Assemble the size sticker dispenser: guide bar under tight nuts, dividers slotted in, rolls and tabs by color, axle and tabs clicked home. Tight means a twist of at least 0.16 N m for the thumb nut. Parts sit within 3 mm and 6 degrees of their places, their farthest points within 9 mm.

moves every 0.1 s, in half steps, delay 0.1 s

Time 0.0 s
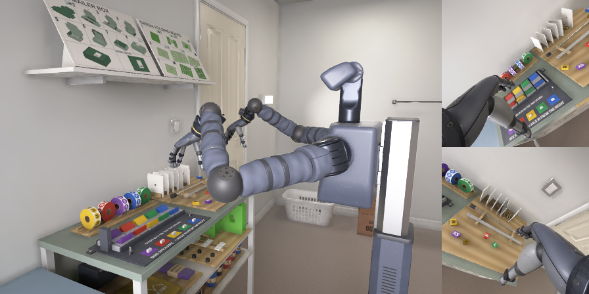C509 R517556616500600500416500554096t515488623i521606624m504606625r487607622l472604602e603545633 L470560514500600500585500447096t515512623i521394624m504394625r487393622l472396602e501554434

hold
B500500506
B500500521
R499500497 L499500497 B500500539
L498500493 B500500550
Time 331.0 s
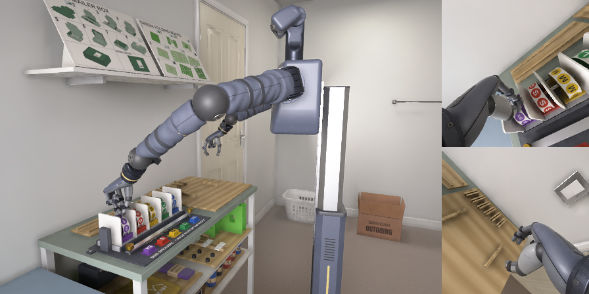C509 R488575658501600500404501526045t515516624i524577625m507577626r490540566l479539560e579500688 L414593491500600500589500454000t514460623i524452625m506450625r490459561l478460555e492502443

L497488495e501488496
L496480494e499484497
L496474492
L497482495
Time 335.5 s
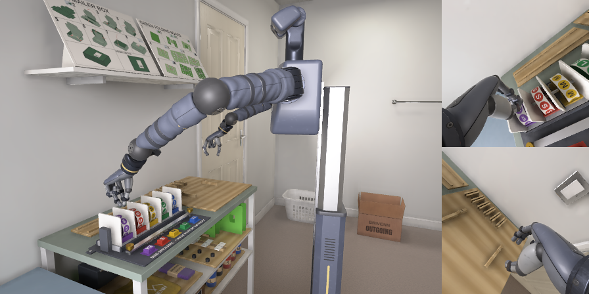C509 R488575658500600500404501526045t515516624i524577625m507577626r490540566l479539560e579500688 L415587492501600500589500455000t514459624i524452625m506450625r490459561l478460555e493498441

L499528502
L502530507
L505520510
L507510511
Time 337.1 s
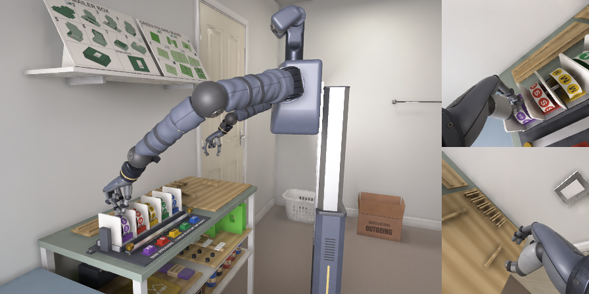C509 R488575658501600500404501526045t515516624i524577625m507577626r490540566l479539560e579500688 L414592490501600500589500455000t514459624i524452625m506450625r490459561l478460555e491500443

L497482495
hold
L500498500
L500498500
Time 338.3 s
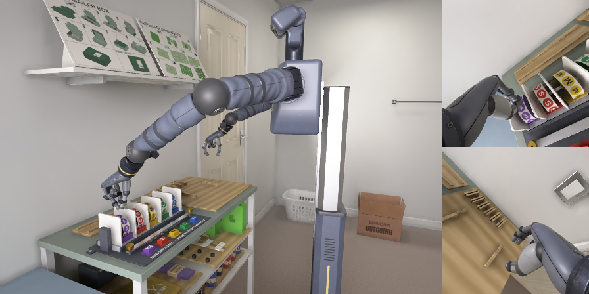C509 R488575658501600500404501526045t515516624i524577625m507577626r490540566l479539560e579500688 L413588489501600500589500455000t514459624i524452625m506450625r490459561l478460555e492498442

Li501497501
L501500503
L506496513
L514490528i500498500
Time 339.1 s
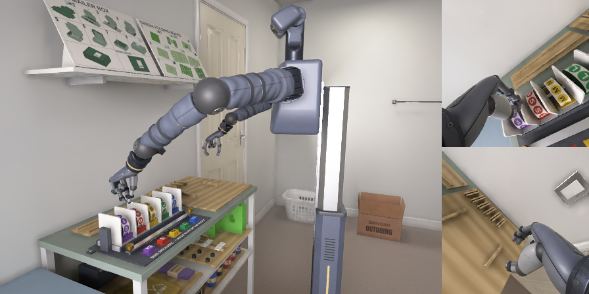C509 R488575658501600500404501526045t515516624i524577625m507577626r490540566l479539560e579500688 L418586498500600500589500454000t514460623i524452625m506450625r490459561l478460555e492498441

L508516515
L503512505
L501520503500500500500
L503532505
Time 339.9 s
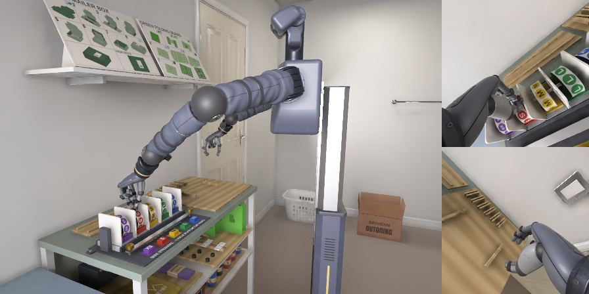C509 R488575658501600500404501526045t515516624i524577625m507577626r490540566l479539560e579500688 L421593505500600500589500454000t514459623i524452625m506450625r490459561l478460555e491503444

L503500505
L503500505
hold
L501500503
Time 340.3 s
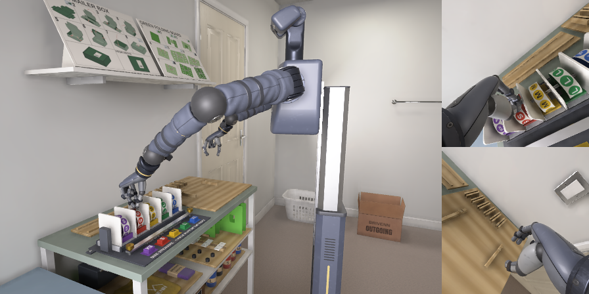C509 R488575658500600500404501526045t515516624i524577625m507577626r490540566l479539560e579500688 L422593506500600500589500454000t514459623i524452625m506450625r490459561l478460555e491503445

L500498500e497494501
Le497492501
L499492497
L497488495
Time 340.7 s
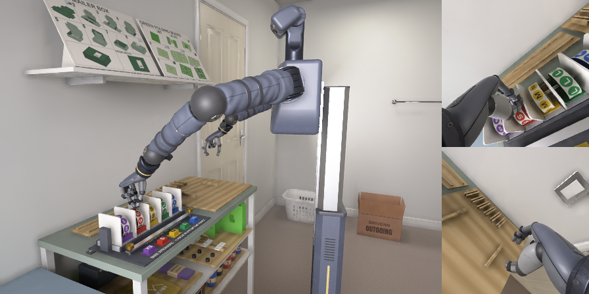C509 R488575658500600500404501526045t515516624i524577625m507577626r490540566l479539560e579500688 L422593506500600500589500454000t514459623i524452625m506450625r490459561l478460555e490503445

L496480492
L497476491
L498480493
hold
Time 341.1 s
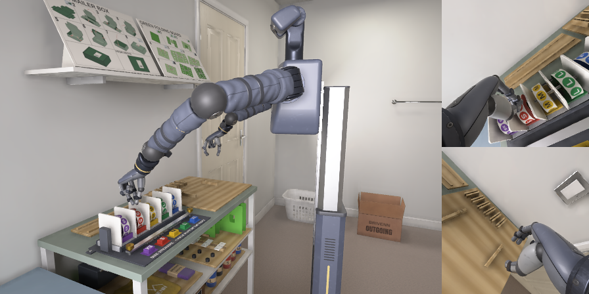C509 R488575658501600500404501526045t515516624i524577625m507577626r490540566l479539560e579500688 L421589505500600500589500454000t514459623i524452625m506450625r490459561l478460555e491500444

L500496500
hold
hold
hold
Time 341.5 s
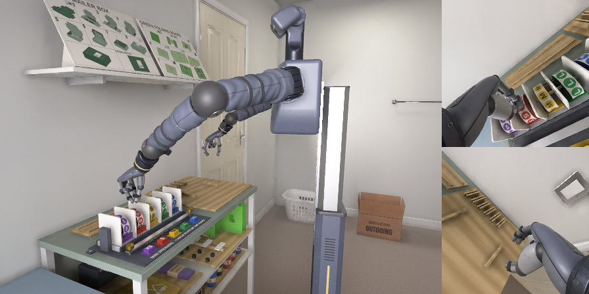C509 R488575658501600500404501526045t515516624i524577625m507577626r490540566l479539560e579500688 L421588504500600500589500454000t514459623i524452625m506450625r490459561l478460555e491500443

L500500500
hold
hold
L507484498t500499500i502493502m500499500
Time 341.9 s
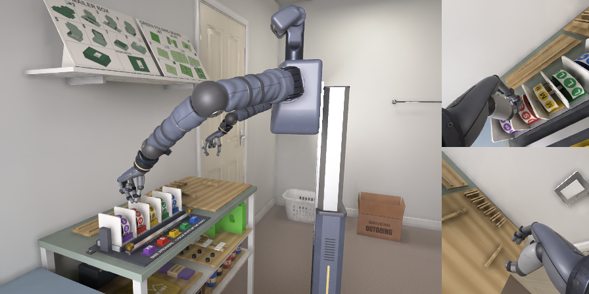C509 R488575658500600500404501526045t515516624i524577625m507577626r490540566l479539560e579500688 L421588504500600500589500454000t514459623i524452625m506450625r490459561l478460555e491500443

L518466491500498500500t500512502i502484503m500487502r500500502l501500502
L544456477500492500500t500527501i502470502m501475501r500502503l500500503
L572454463500488500500t500530500i502470500m500473500r500502504
L587454453500486500500i500478497m499479499r500501503l500500502
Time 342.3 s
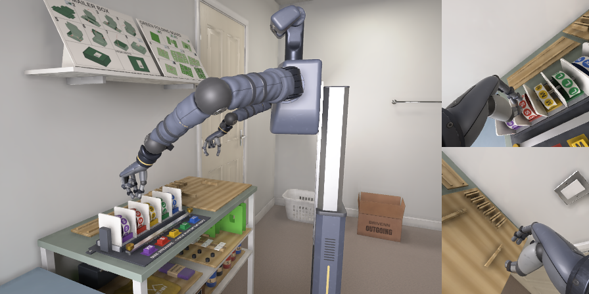C509 R488575658501600500404501526045t515516624i524577625m507577626r490540566l479539560e579500688 L425582502500600500590500456019t514471625i525438629m507437626r490460562l479460557e496497438

L592458451500484500500i498489497m499489499
L594464453501484498500i498495499r500499501
L589468456501486498500t501501500r500499501l500501501
L573474465499488497500t501500500i499500500
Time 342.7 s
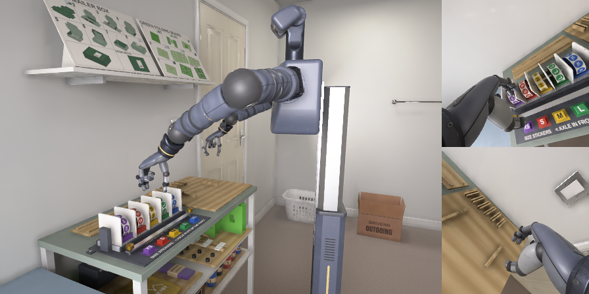C509 R488575657500600500404501526045t515516624i524577625m507577626r490540566l479539560e579500688 L445573492499600500594501467060t514491624i524416625m506416625r490461565l478460559e513493425

L553482474499492497500
L530492485501496498500i500501500
L513498492500498500500
hold
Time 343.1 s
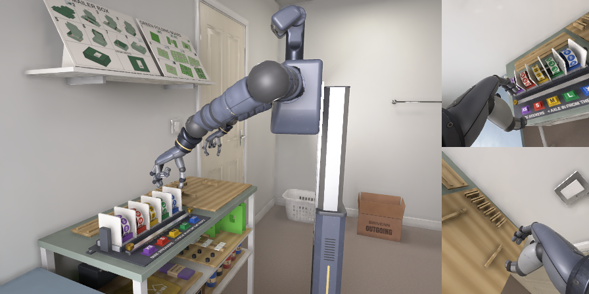C509 R488575658500600500404500526045t515516624i524577625m507577626r490540566l479539560e579500688 L457569486500600500596500473060t515491624i523416625m506416625r490460566l478461560e526490419

hold
L502500501
hold
hold
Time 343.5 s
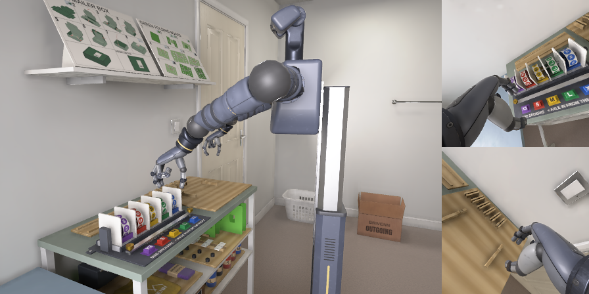C509 R488575658501600500404501526045t515516624i524577625m507577626r490540566l479539560e579500688 L457569486500600500596500473060t515491624i524416625m506416625r490460566l478461560e526490419

hold
hold
hold
hold
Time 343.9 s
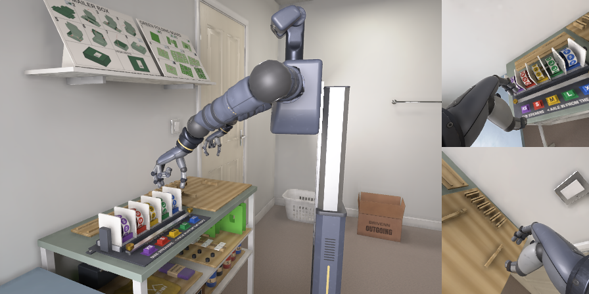C509 R488575658500600500404501526045t515516624i524577625m507577626r490540566l479539560e579500688 L458569486500600500596500474060t515491624i524416625m506416625r490460566l478461560e526490419

hold
hold
hold
hold
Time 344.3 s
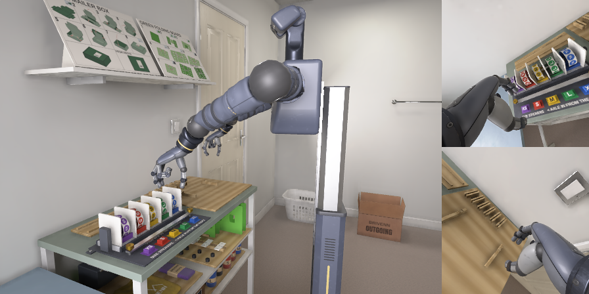C509 R488575658500600500404501526045t515516624i524577625m507577626r490540566l479539560e579500688 L458569486500600500596500474060t515491624i524416625m506416625r490460566l478461560e526490419

hold
hold
hold
hold
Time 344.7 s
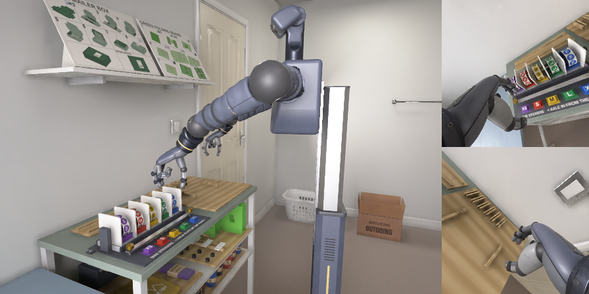C509 R488575658500600500404501526045t515516624i524577625m507577626r490540566l479539560e579500688 L458569486500600500596500473060t515491624i524416625m506416625r490460566l478461560e526490419

done
